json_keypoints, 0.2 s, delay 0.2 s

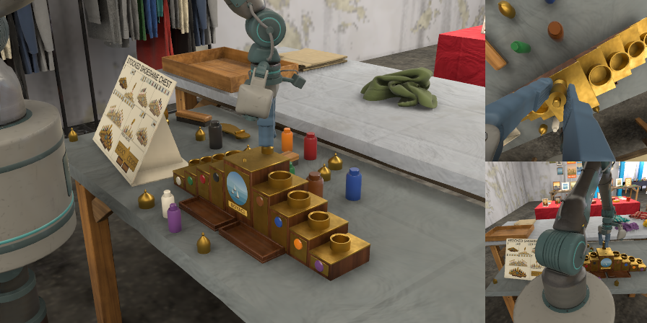R 584 -164 909, 0 0 -100, -56 -83 0, 25. Base. Camera 45 -1201 1340, 39 84 -38, 90 -43 -3
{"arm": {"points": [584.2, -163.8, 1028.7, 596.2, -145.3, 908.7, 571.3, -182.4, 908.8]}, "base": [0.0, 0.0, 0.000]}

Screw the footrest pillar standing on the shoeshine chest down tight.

{"arm": {"points": [579.8, -153.5, 1025.4, 589.4, -152.7, 905.4, 569.4, -153.8, 905.5]}, "base": [0.1, 0.0, 0.000]}
